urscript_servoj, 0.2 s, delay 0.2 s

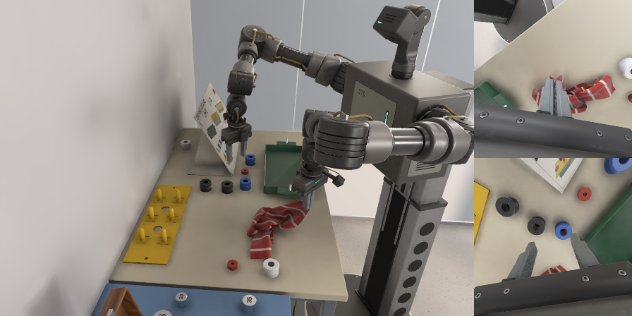R joints 112 35 -122 112 -66 10 -130, 493 -265 142, 0 0 -100, -91 -42 0, 57. L joints 103 15 -104 132 -68 2 141, 362 83 138, -3 -9 -100, 90 42 -7, 2. Torso joints 774. Base. Camera 829 931 838, -24 -84 -49, -96 27 0
servoj([1.9544, 0.6059, -2.1303, 1.9595, -1.1453, 0.1671, -2.2745]) # right
rq_move(123) # right
servoj([1.7970, 0.2532, -1.8109, 2.2964, -1.1931, 0.0349, 2.4636]) # left
rq_move(249) # left
set_torso([0.774])
set_base([0.000, 0.000, 0.0000])

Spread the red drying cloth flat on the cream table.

servoj([1.9518, 0.6053, -2.1313, 1.9581, -1.1440, 0.1649, -2.2752]) # right
servoj([1.8409, 0.2763, -1.9090, 2.3174, -1.1979, 0.0200, 2.3063]) # left
rq_move(255) # left
set_torso([0.775])
